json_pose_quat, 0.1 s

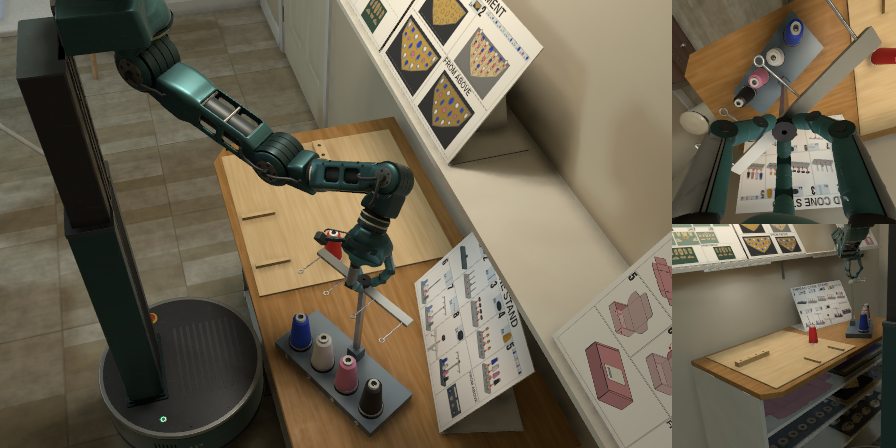R 425 -459 323, 0 0 -100, 77 64 0, 23, tips 0 -19 152, 17 10 152, -18 10 151. Base. Camera 90 -1262 1440, 21 64 -74, 96 -28 4
{"arm": {"position": [0.425, -0.459, 0.323], "rotation": [0.001, -0.425, -0.905, 0.001], "gripper": 0.023, "thumb": [0.000, -0.019, 0.152], "index": [0.017, 0.010, 0.152], "middle": [-0.018, 0.010, 0.151]}, "base": [0.000, 0.000, 0.000]}

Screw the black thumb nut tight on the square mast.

{"arm": {"position": [0.426, -0.460, 0.324], "rotation": [0.000, -0.429, -0.903, 0.000], "gripper": 0.009, "thumb": [0.000, -0.016, 0.151], "index": [0.013, 0.008, 0.151], "middle": [-0.014, 0.008, 0.150]}}
